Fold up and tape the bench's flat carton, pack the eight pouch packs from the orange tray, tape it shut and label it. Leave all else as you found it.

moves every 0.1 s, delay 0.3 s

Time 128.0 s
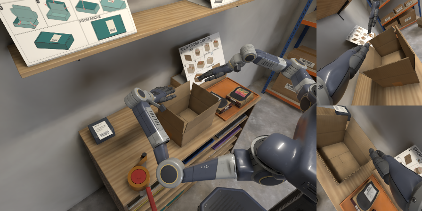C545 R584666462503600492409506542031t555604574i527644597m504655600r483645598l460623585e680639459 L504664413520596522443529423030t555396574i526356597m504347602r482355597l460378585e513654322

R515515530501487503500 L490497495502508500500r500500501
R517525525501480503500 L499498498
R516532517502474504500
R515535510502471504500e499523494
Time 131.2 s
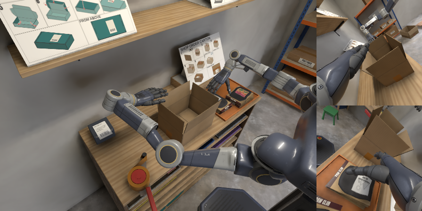C545 R603700487501600497425499434096t566511616i522632606m505635609r486636603l465624584e674657456 L493662408529593524428537441030t555396574i526356597m504347602r482356598l460378585e512644334

Rt495497497
Rt499499499 Lt508504501i500501501m500500501
Lt527527512i498505504m500504503r501501501
Lt527560529i496508507m500510506r502504503l502499499
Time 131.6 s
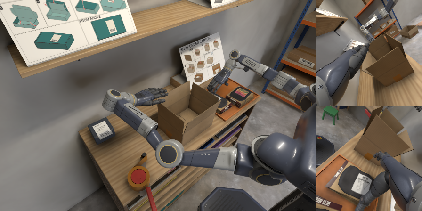C545 R603700487501600497425499434096t516465607i521630607m504631608r488631604l469625583e674657456 L493662408529593524428537441030t555396574i526356597m504347602r482356598l460378585e512644334

Lt500589537i495510507m500515504r504507504l506499499
Lt455599526i497509505m500513501r504511505l508498498
Lt437580504m500511500r503508503l507498499
Lt451543493r502505501
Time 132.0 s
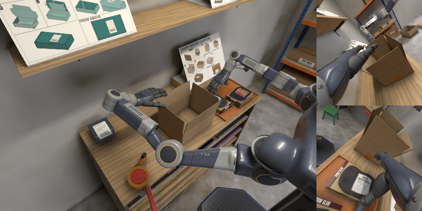C545 R603700487501600497425499434096t515464606i521630607m504631608r487631604l469625583e674657456 L493662408529593524428537441052t580423588i524362602m504352606r483357600l461377585e512644334

Lt475520489
Lt495508493m500501500
R501500499t499501502i500498502m500498502r500498502l501498502 Lt495504496
R503513498t499505505i500495505m500494505r500495504l501496505e501502499 Lt498501499
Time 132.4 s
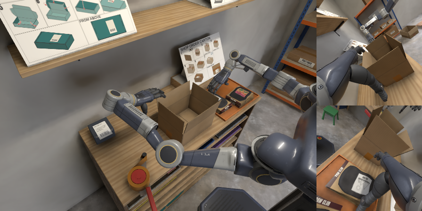C545 R603700487501600497425499434096t516464606i521630607m504631608r487631604l469625583e674657456 L493663408529593524428537441096t524529613i521371607m504369608r487369605l468375583e512644334

R505533497t500505505r500495504
R506542497t500504504i500495504m500495504r500495504l501497503
R505542496t500503502l501497503
R503533497t500500499m500499500
